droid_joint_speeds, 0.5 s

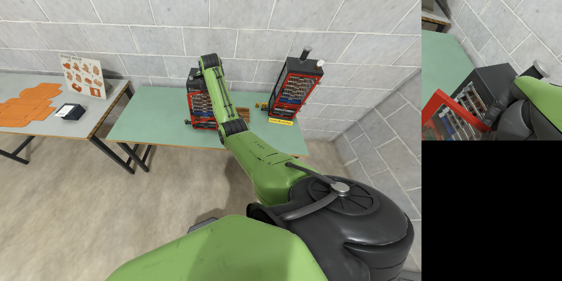R joints 54 6 64 -78 -4, 737 -234 1124, 4 -11 -99, 100 -3 5, 3, tips 15 35 124, 24 53 126, 6 53 125, -10 37 58. Torso joints 843. Base. Head -22 55. Camera 118 -27 1587, 53 -21 -82, -37 -93 0

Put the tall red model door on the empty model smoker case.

[-0.02, 0.00, 0.00, 0.02, 0.02, 1.00, 0.000, 0.000, 0.000, 0.000, 0.000, 0.000, 0.000, 0.000, 0.000, 0.000, 0.000, 0.000, 0.000, 0.000, 0.000, 0.000, 0.00, 0.00]
